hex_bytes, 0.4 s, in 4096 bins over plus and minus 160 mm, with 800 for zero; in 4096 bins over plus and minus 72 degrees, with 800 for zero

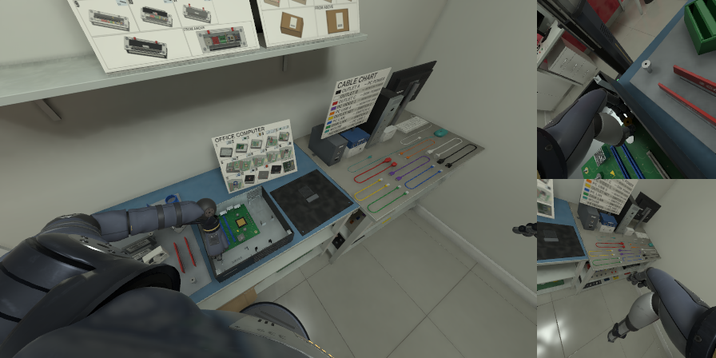R 513 355 106, 0 100 0, 37 0 93, 96, tips 15 -12 123, 21 106 124, 4 106 125, -13 107 122, -28 104 102. L -211 747 258, -5 98 20, -28 -20 94, 10, tips 16 -34 123, 23 -59 124, 6 -59 124, -10 -42 56, -22 -42 51. Base. Camera 789, 0 76 65, 100 0 0

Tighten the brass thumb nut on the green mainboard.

8008008008008008000008008008008008008008008008008008008008008008008037FC80680081B782E2680C94F88381D75B83C7FF7748388008008007FB80E7FF800800800
